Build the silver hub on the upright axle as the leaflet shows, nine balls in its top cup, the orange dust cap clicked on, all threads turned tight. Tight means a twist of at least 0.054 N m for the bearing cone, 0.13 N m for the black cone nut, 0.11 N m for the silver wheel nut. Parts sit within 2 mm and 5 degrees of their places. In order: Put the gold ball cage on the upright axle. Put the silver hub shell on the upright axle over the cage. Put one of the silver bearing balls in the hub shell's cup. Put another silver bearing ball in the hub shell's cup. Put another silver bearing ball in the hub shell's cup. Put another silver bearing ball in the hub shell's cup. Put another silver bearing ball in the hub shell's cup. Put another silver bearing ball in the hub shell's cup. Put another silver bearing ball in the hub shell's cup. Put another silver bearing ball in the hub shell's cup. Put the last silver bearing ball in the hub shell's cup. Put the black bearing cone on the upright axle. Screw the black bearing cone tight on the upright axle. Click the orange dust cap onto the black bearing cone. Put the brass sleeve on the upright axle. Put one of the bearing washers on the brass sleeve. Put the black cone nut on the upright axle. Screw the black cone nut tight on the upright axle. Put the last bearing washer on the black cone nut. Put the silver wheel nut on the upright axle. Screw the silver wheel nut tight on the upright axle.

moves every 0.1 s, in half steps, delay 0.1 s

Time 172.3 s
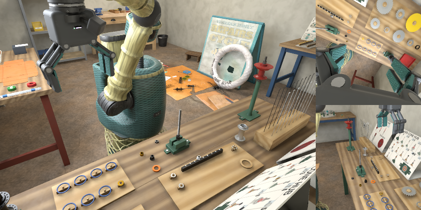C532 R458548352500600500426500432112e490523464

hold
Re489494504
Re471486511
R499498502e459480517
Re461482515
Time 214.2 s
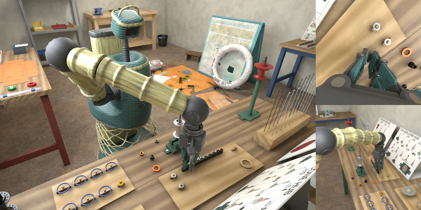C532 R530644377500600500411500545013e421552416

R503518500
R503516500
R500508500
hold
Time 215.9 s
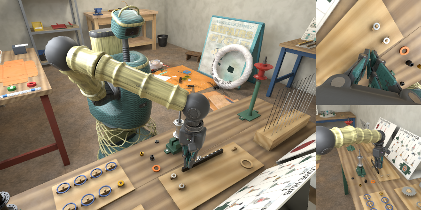C532 R530639378500600500409500542005e420551417

R489414547499468502500e470478519
R485428559500470500500e468480521
R484444563500472500500e467482523
R485462555502478501500e475486516
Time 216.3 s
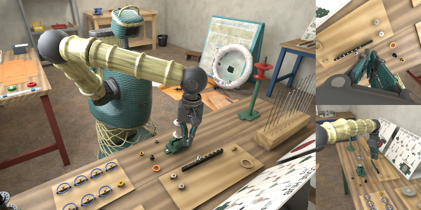C532 R528621388500600499402501521005e413547422

R492478537502486501500e485492509
R496490518e493498502
hold
hold
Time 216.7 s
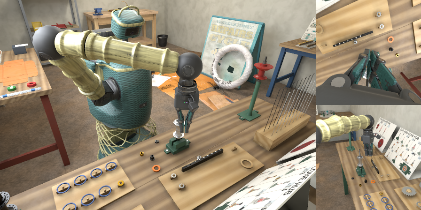C532 R526615396500600499400500510005e408544424

hold
hold
hold
hold
R503502512500486500500
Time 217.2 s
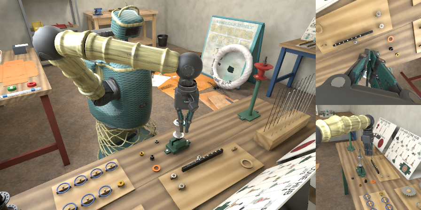C532 R526615396500600500400500510005e409545424

R504506524499472502500
R501508531499466502500
R497508536500466500500e486510489
R491506531500474500500e483510489
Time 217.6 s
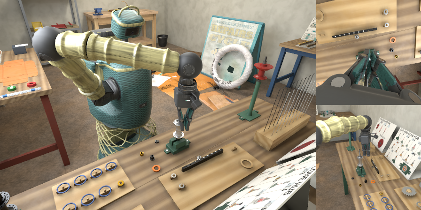C532 R526616401500600499400500490005e408545423

R491506521500484500500
R496502512500492500500
hold
hold
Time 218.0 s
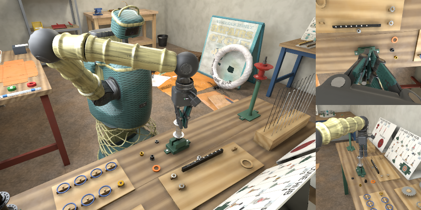C532 R525617405500600499402500479005e406546422

R500500500500500500507
hold
hold
hold
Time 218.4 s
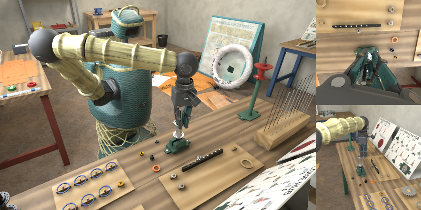C532 R525617405500600499402500479013e406547422

R501498498
R509496485500498500500
R522494472500494500500
R552496475500482500500
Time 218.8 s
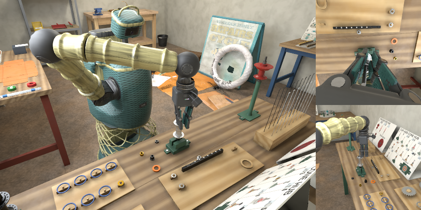C532 R526617403500600499402500478013e406547422

R581502487500466500500e579518480
R595516495500456500500e588526478
R592530496500454500500e587530479
R584546497498456499500e580534479
